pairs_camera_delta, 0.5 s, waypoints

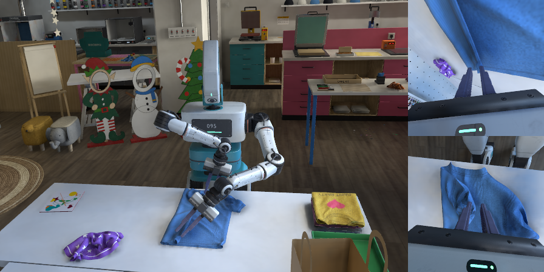R 27 276 1861, -27 89 36, 95 31 -6, 25. L -96 396 1566, -67 74 4, 72 67 -17, 21. Base. Camera 1725, -4 -93 -35

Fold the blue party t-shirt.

R: position x=+1 y=-22 z=-9 rotation rx=-0.9 ry=+1.4 rz=-3.8 grip=+7 | L: position x=+60 y=-57 z=-16 rotation rx=+2.2 ry=-3.1 rz=-7.0 grip=+11
